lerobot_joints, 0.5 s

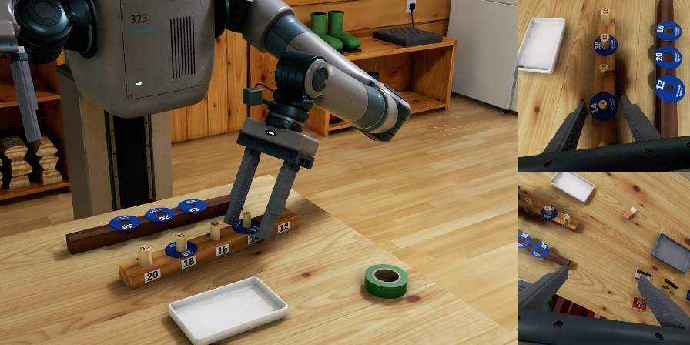R joints 42 100 -13 141 -84 88 34, 398 -452 204, 43 -6 -90, 19 -97 15, 128. L joints 64 12 -60 105 -111 89 -1, 560 -115 27, 7 -48 -87, -99 -14 0, 63. Torso joints 563. Camera 1315 -697 534, -72 57 -40, 62 78 1
{"right_j1.pos": 42.2, "right_j2.pos": 99.7, "right_j3.pos": -13.3, "right_j4.pos": 141.0, "right_j5.pos": -83.7, "right_j6.pos": 87.6, "right_j7.pos": 34.5, "right_grip.pos": 100, "left_j1.pos": 63.6, "left_j2.pos": 12.5, "left_j3.pos": -60.1, "left_j4.pos": 105.1, "left_j5.pos": -111.1, "left_j6.pos": 88.5, "left_j7.pos": -1.5, "left_grip.pos": 49, "t1.pos": 562.5}

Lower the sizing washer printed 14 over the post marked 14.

{"right_j1.pos": 42.3, "right_j2.pos": 99.8, "right_j3.pos": -13.3, "right_j4.pos": 141.0, "right_j5.pos": -83.6, "right_j6.pos": 87.5, "right_j7.pos": 34.4, "right_grip.pos": 100, "left_j1.pos": 65.8, "left_j2.pos": 12.1, "left_j3.pos": -58.9, "left_j4.pos": 105.4, "left_j5.pos": -109.0, "left_j6.pos": 90.2, "left_j7.pos": -0.3, "left_grip.pos": 56, "t1.pos": 562.6}
